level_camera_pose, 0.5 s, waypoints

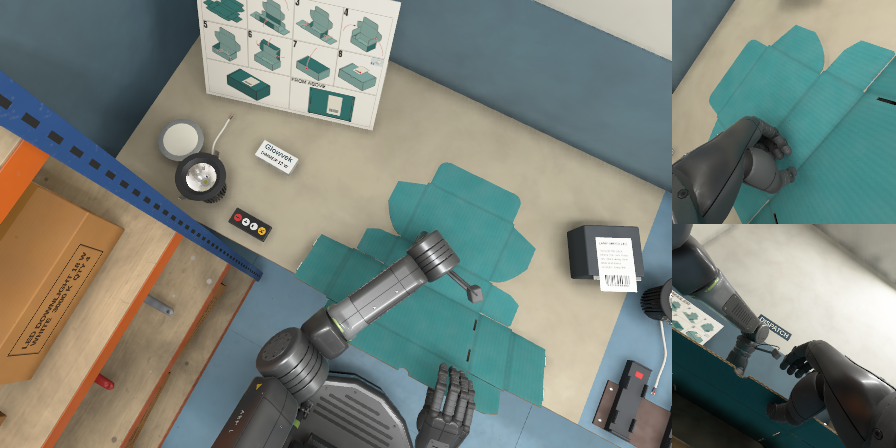R 200 858 -93, 27 42 87, 13 -91 40, 53, tips 15 11 125, 21 80 125, 4 79 125, -12 80 122, -27 82 109. L 198 980 119, -27 91 -30, -62 -41 -67, 18, tips 15 -29 125, 21 -61 124, 4 -62 125, -12 -65 122, -28 -67 109. Base. Camera 1762, 1 97 22, 100 -1 0
R550714227527542587513409540053t500500500i500500500m500500500r500500500l500500500 L550745280473591470438459433018t500500500i500500500m500500500r500500500l500500500 B500500500

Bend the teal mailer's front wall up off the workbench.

R555701237527546585514411543047t500506499i500501500l500501500 L549747280472591469439458433027t500499499i500488503m500494503r500499500
